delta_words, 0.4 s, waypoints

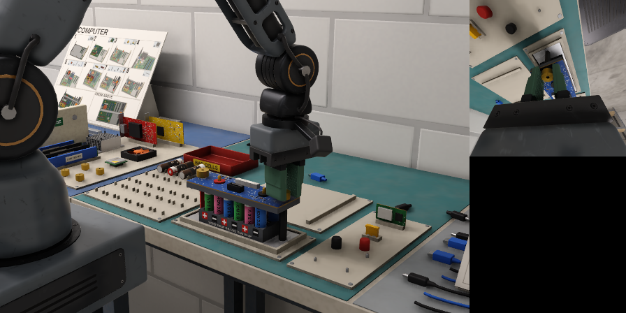R 74 316 870, -1 100 0, -82 -1 -58, 19. Base. Camera 1213, 0 29 96, 100 1 0

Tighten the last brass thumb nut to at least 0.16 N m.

R right 0 cw 54 close 19 B500500500
